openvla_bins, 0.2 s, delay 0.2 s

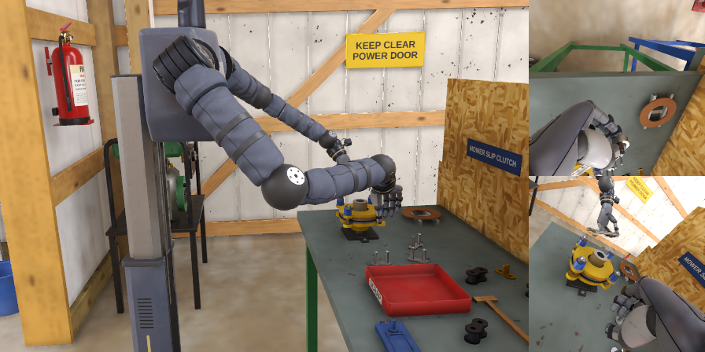R 327 112 1295, 11 90 42, 36 -43 83, 18, tips 15 30 125, 21 63 125, 4 63 125, -12 64 122, -27 66 109. L 383 10 1679, 70 28 -65, 7 -94 -33, 0, tips 16 -39 123, 20 -51 124, 4 -54 126, -13 -52 122, -28 -69 109. Base. Camera 553, -3 -97 -24

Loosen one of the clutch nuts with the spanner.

128 128 128 128 128 128 46 128 128 128 128 128 128 128 128 128 128 128 128 128 128 128 124 134 123 127 127 128 0 128 128 128 128 128 128 128 128 128 128 128 128 128 128 128 128 128 128
